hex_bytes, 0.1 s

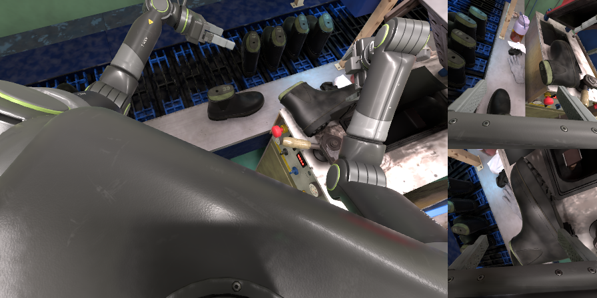R 361 498 415, 12 93 34, 7 34 -94, 110. L 1 497 571, 86 50 8, 29 -35 -89, 110. Camera 883, 0 93 36, 100 0 0

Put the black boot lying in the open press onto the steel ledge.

83F7F07F984784B726000800800800800800800000
